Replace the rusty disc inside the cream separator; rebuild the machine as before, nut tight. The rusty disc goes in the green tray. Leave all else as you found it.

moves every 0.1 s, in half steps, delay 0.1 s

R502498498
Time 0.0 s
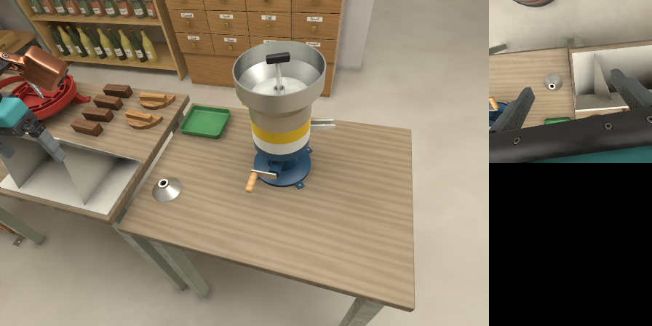C551 R382601344500600500402500518110

E510508
E535528
E569555
E600580
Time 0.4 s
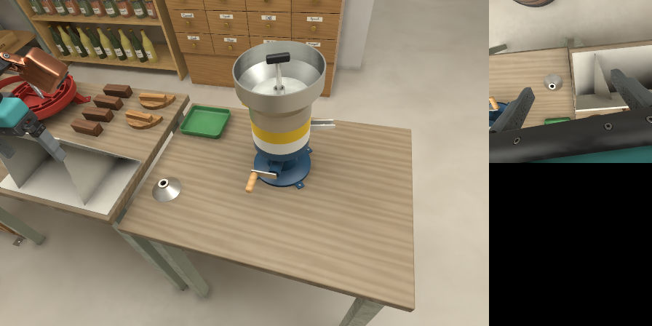C551 R382601344500600500402500518110

E618594
E617593
E598578
E563550
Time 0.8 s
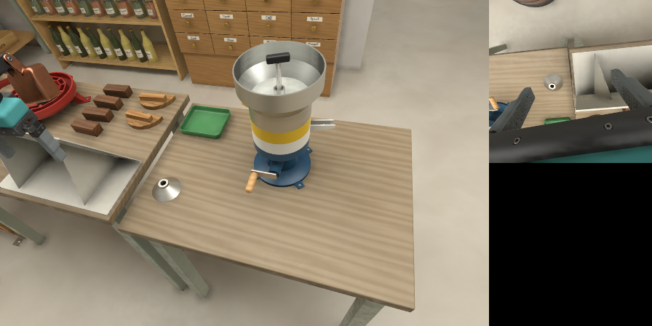C551 R382601344500600500402500518110

hold
hold
hold
hold
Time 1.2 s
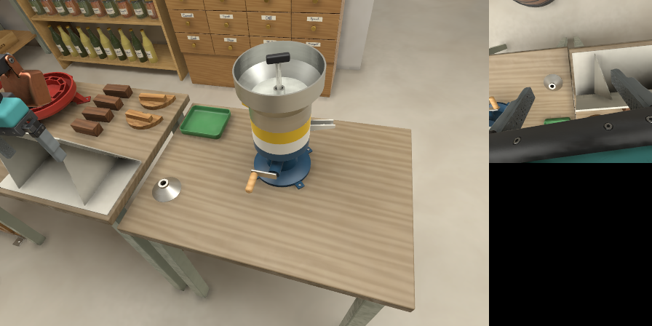C551 R382601344500600500402500518110

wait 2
R511494502500500500460
R528490509500500500460
R557484524500500500460
R584480535502500500460
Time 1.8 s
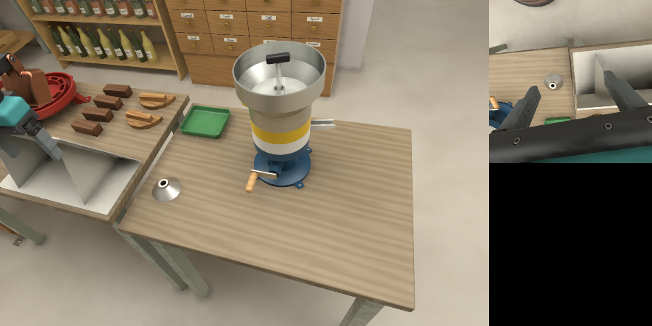C551 R384601345500600500402500518070

R606476547502500500472
R619476551
R626476554500500500500
R628478554
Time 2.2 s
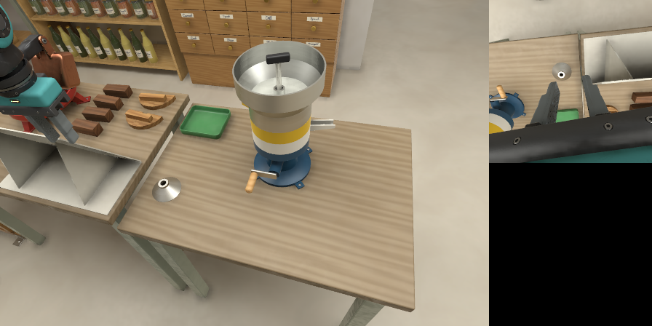C551 R402597353500600500402500518034

R628478554500498498500
R628478554500494498500
R627478552500490498500
R629480553500486500500
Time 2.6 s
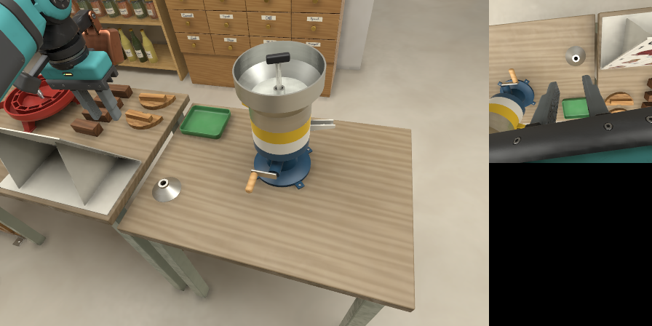C551 R423593363500600500401500516034

R628478553502486500500
R628478551502484498500
R627478552500484498500
R627478553500482498500
